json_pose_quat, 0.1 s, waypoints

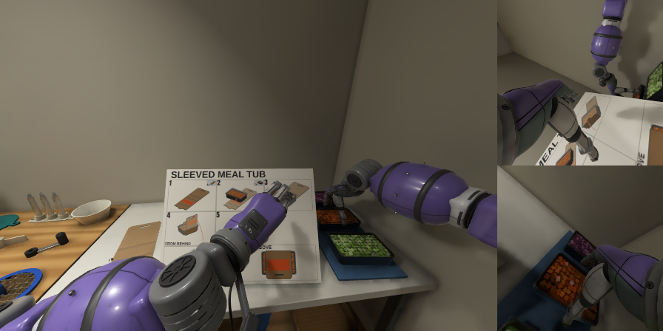R 707 -319 946, 0 -14 -99, 100 4 0, 96, tips 15 -12 123, 21 106 124, 4 106 125, -13 107 122. L 506 -50 1087, 86 -20 -47, -25 64 -72, 96, tips 15 12 123, 21 -106 124, 4 -106 125, -13 -107 122. Base. Camera 190 0 1318, 94 0 -34, 0 -100 0
{"right": {"position": [0.707, -0.319, 0.946], "rotation": [0.049, 0.690, 0.721, -0.048], "gripper": 0.096, "thumb": [0.015, -0.012, 0.123], "index": [0.021, 0.106, 0.124], "middle": [0.004, 0.106, 0.125], "ring": [-0.013, 0.107, 0.122]}, "left": {"position": [0.506, -0.050, 1.087], "rotation": [0.424, -0.309, 0.801, -0.288], "gripper": 0.096, "thumb": [0.015, 0.012, 0.123], "index": [0.021, -0.106, 0.124], "middle": [0.004, -0.106, 0.125], "ring": [-0.013, -0.107, 0.122]}, "base": [0.000, 0.000, 0.000]}

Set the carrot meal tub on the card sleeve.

{"right": {"position": [0.707, -0.318, 0.932], "rotation": [0.049, 0.691, 0.719, -0.048]}, "left": {"position": [0.506, -0.049, 1.086]}, "base": [0.000, 0.001, 0.000]}
